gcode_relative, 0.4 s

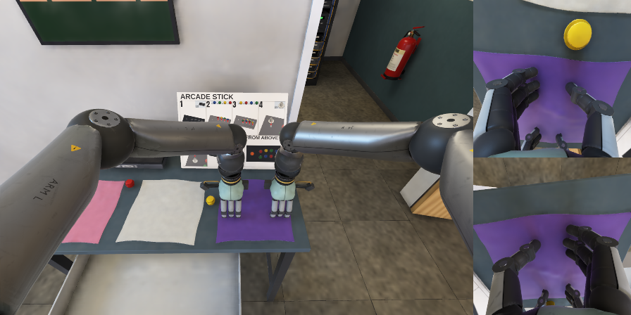R 570 -143 819, 0 1 -100, -100 0 0, 36, tips 0 -28 145, 23 31 147, 0 25 147, -23 30 147. L 569 17 818, -1 0 -100, 100 -1 -1, 42, tips 0 32 145, 23 -31 147, 0 -28 147, -23 -30 147. Base. Head 0 45. Camera 135 -1 1492, 71 0 -71, 0 -100 0

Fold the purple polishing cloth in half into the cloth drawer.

T1 G91 G1 X0.0 Y0.0 Z0.0 A-0.2 B-0.1 C-0.2 S20.9
T1 M100 (thumb) 0.0 5.6 0.1
T1 M100 (index) 0.0 -2.5 0.2
T1 M100 (middle) 0.0 -5.8 0.0
T1 M100 (ring) 0.0 2.9 -0.7
T2 G91 G1 X0.0 Y0.0 Z0.0 A0.0 B0.0 C0.0 S27.4
T2 M100 (thumb) 0.0 -2.7 0.2
T2 M100 (index) 0.0 2.8 0.3
T2 M100 (middle) 0.0 5.8 0.1
T2 M100 (ring) 0.0 3.0 0.4
